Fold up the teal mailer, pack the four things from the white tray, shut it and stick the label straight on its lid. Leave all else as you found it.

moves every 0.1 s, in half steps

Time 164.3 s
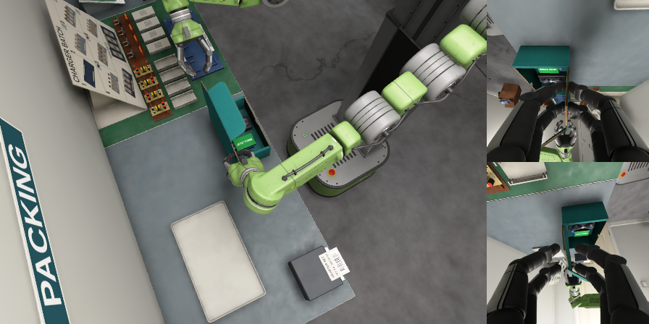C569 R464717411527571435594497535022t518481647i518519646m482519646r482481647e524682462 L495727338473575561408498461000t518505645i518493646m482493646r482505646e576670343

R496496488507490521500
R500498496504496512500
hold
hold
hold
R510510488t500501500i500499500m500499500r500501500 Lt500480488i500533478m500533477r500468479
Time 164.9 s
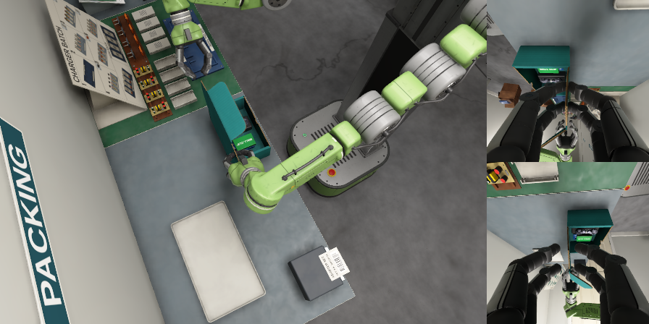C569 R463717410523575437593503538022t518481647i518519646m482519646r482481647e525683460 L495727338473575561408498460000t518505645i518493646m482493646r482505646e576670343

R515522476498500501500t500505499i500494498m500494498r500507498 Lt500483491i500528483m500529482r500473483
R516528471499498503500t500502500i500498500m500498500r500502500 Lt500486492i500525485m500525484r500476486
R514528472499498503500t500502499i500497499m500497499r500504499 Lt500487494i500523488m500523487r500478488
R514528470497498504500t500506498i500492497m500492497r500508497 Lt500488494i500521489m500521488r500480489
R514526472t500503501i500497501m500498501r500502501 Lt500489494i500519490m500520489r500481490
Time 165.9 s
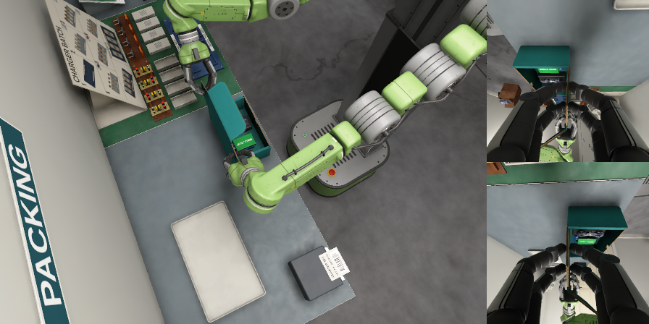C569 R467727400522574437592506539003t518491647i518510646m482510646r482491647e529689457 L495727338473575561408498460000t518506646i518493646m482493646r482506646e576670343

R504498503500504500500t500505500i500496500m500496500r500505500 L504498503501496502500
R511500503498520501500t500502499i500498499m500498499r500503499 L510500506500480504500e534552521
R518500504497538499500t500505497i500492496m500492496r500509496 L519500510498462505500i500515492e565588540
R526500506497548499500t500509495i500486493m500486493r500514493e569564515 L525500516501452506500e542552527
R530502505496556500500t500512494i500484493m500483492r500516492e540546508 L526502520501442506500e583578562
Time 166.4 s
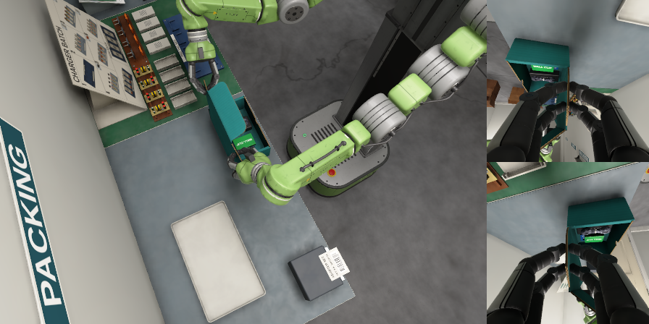C569 R469727401506574433599507516000t518493647i518507646m482508646r482493646e540698459 L496727339457574552420496440000t518507646i518493646m482493646r482506646e588682351

R530502502494562501500i500486493m500484492e598556513 L526502523499436507500
R533502498492566502500i500487494e607554513 L524504528502434508500
R533504494492564502500r500514493 L520504528505434509500
R529504491492562502500 L515504528505434509500t500490495i500513494m500516492
R528504489490564503500 L511506528505436509500
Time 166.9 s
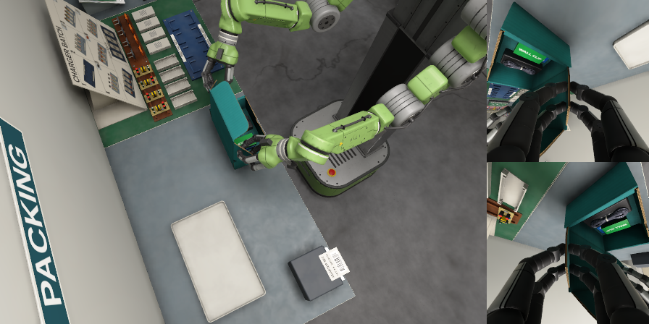C569 R476728401466570437591507459000t518493646i518506645m482507646r482494646e567710463 L501728344430569518468493405000t518507646i518494646m482493646r482506646e611702370

R528506485488564504500 L509506529506436511500
R530508484487562505500 L507508530505436513500
R529510482485562506500 L505508531506436515500
R527512483482558509500 L504510529503438519500
R526516486481550515500 L505514527502446524500
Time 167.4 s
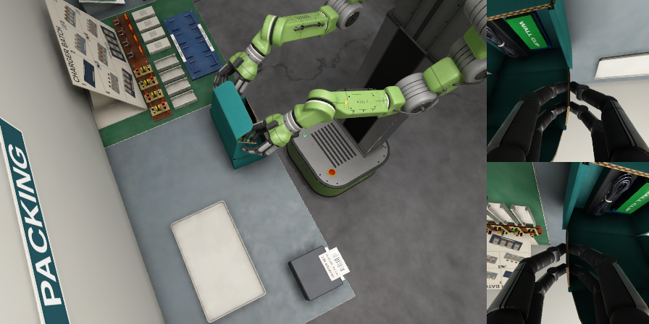C569 R482729398431560459553503415000t518493646i518507646m482507646r482493646e584713468 L503729351424561477527497404000t518507646i518494646m482492646r482506646e625706381

R527522490478538523500 L510520524498458530500
R527528499477524533500 L517526518491474539500
R525534505480510538500 L521532514486488542500
R523536506482502539500 L520532512483496541500r500485493
R519536506483498536500 L518532508481500537500
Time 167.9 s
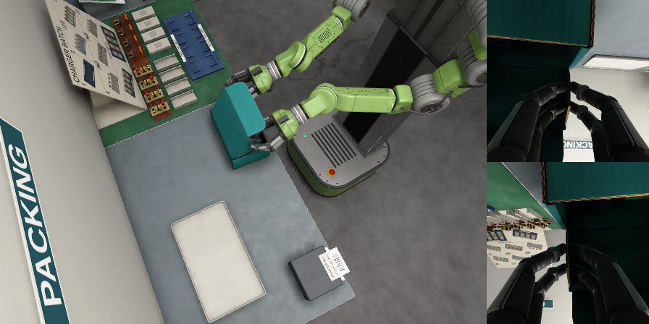C569 R488734399411530466534497406000t518493646i518507646m482508646r482494646e594714478 L508735355416531456547503412000t518507646i518494646m482492646r482506646e637712383

R514536506486498533500 L515532508482502534500
R513534502486498530500 L513528507485502531500
R509526500490496524500 L507520505490502524500
R504518498494496514500 L505512504494502514500
R502510499 L502504504497502506500
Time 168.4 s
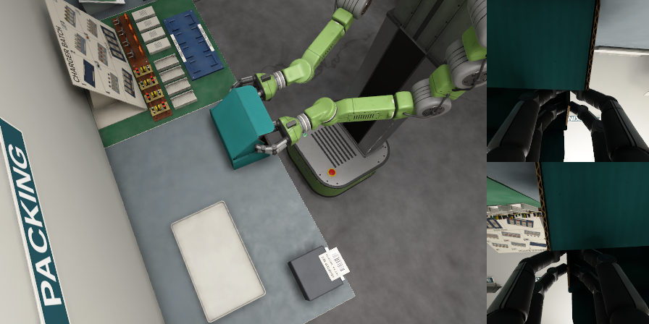C569 R491740400408505462538496407000t518493646i518507646m482507646r482493646e596715481 L510741356410505456544504410000t518507646i518493646m482493646r482506647e641716383

R501506497499500503500
L500498500498500501500
Rr500516492
R499504498
Rt500509496i500490496m500488495r500513494
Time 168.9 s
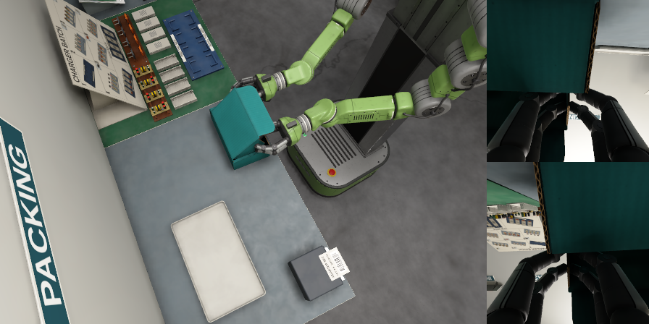C569 R491740400407503462537496407000t518493646i518507646m482507646r482493646e595715481 L511741357410504456544504410000t518507646i518493646m482493646r482507647e641716383

Rt500504498i500496498m500495498r500505498
R502504499t500499500i500501500m500501500r500499500
Rt500499500i500501500r500499500
R503504501t500498500i500502500m500502500r500499500
R525500509502502499500t500498500i500502500m500502500r500498500
R552498522501504497500t500496499i500505500m500505500r500495499
R568490534502502487500t500491499i500509500m500509500r500490499
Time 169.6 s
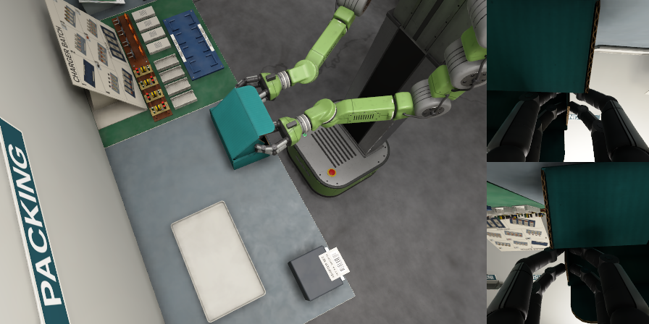C569 R497740402407505464536496407007t518488647i518510646m482510646r482489647e597714485 L511741356410504456544504410000t518507646i518493646m482493646r482507647e641716383

R569482540505502475500t500497499i500502500m500502500r500497499
R562476539504502461500t500495500i500505500m500505500r500495500
R554474537502504449500t500493500i500509500m500509500r500492500
R538462525496512441500t500487501i500515501m500515501r500487501
R522450507489520438500t500484501i500518501m500518501r500483501
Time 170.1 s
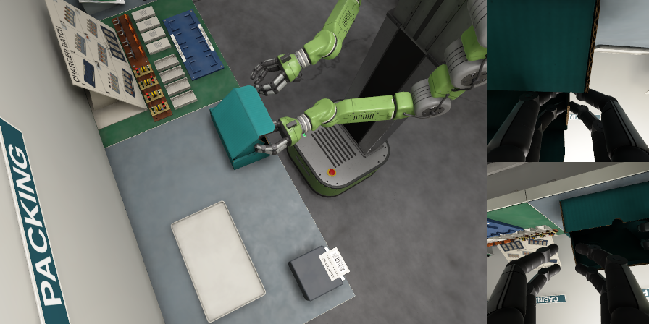C569 R512735412414540468528484405030t518476646i518522646m482522646r482477646e602708500 L511741357410504456544504410000t518507646i518493646m482493646r482507647e640716383

R512446493484526436500t500488500i500514500m500514500r500487500
R508446489482528437500
R503450485481532440500
R497454477482538441500
R488462465484546445500e415498375
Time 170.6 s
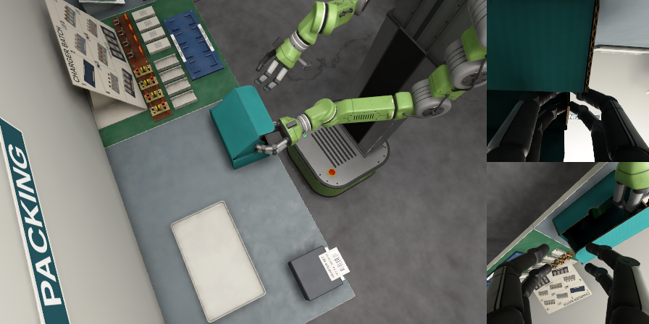C569 R515723409441577477486463408056t518464646i518536646m482536646r482464646e592711478 L511741356410504456544504410000t518507646i518493646m482493646r482507647e640716383

R479468452487552450500e408484375
R474472443489556454500 Lt500489495i500512494r500483492
R471474441490558456500 Lt500490495i500511495m500514493r500485492
R471482438490556460500e431424421 L501500502t500495498i500505498m500507497r500493497e500502500
R473492437491552462500e442416438 L504500503t500501500i500500501m500500501r500501500e500504500
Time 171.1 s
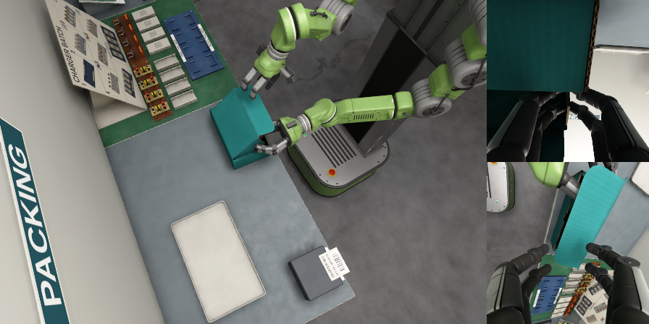C569 R509717394470595491430471434056t518464646i518536646m482536646r482464646e570699450 L511741356410504456544504410000t518507646i518493646m482492646r482507647e640715383

R476508434496548466500e446426441 Li500499500m500499500e504502498
R476522429497546470500 Lt500502500i500499500m500499500r500502500
R483530448499532480500 L520498508500502500500t500502499i500498499m500498499r500502499
R494532476 L548498517499504498500t500503500i500496500m500496500r500503500
R504524495 L560494520495508487500t500509500i500490500m500491500r500511500
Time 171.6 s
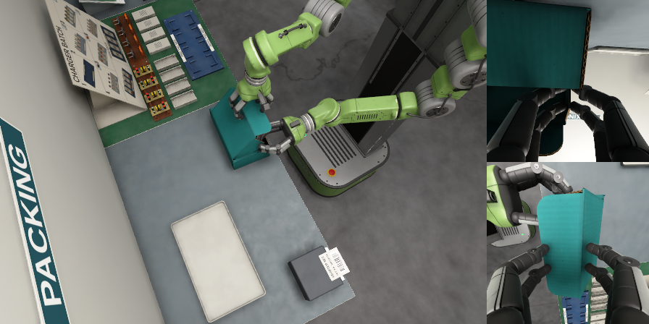C569 R504723379490599496409489461056t518464646i518536646m482536646r482464646e559687437 L515741358410505457543503410005t518511646i518491646m482490646r482511647e646715383

L554492516490512473500t500508501
L536492508487514466500t500505500m500494500r500507499
R501502502 L517492502486514462500
L508492498486514462500
R498502501500502500500 L506494499485516458500i500499500
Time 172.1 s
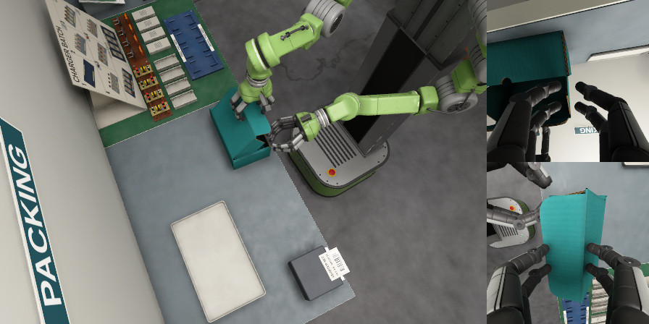C569 R505724380489599495409488461057t518464646i518537646m482537646r482464646e559688438 L524740360410528466530482406021t518519646i518482646m482482646r482519646e656710384

R501500502i500498500m500498500 L509494500481518451500
L511492503481520447500
Ri500499500m500499500 L507496505488516461500
Rr500500501 L503498505
hold
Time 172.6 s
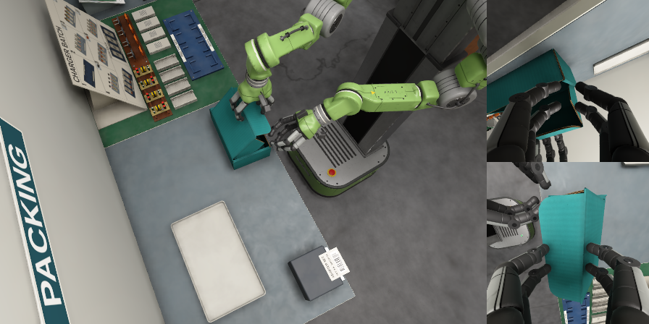C569 R505724380489599495408488462056t518464646i518536646m482537646r482464646e559688438 L526739360421554472507464407022t518519646i518481646m482481646r482520646e652706385

hold
Rm500498500
Ri500499501
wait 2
Rm500498501 L500498491491516475500
Rr500501500 L498498479486534453500t500503500i500497500m500497500r500502500
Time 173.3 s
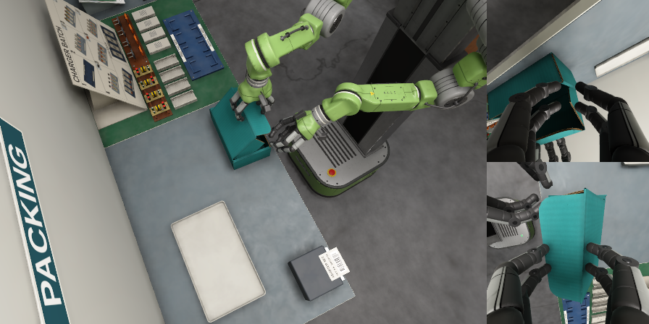C569 R505724380489599495408488462056t518464646i518536647m482536647r482464647e559688438 L525739358425562476496460409022t518519646i518481646m482481646r482520646e650705385

Rr500501499 L489498463489548449500
Ri500498499m500498500 L480502450495558457500m500497500
L472502440500566462500
Rm500498499 L468502440504568464500
L462502455506562465500
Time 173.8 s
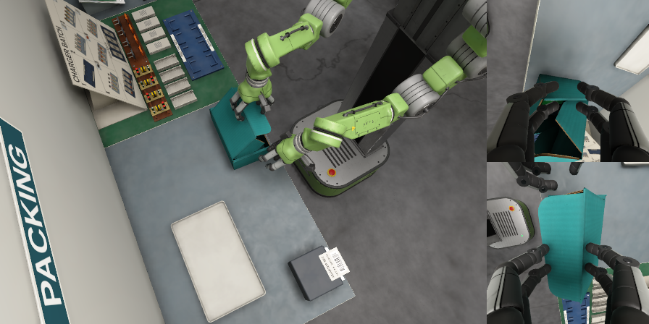C569 R505724380489599495408488462055t518464646i518536646m482536647r482464646e559688438 L519742345450586510435470430027t518522646i518478646m482478646r482521646e622701376

L456504476509556466500
L449506498507548467500
L448508514505538470500
L460512519505526479500
R503502501m500499500 L476518515504516486500
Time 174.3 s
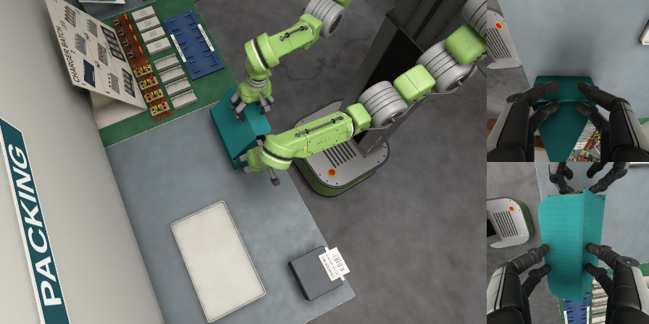C569 R505724379489599495408488462055t518464646i518535646m482535647r482464646e559688438 L507745346480594529409494458027t518522646i518478646m482478646r482521646e591688362

R504512498499500503500i500500501 L490524507
R502526495497500506500i500501500 L496526502
R501534493494498510500 L503526501
R495536491493498513500m500500499r500501501 Lm500501502
R490536490492500515500m500500499 L501522502m500500503
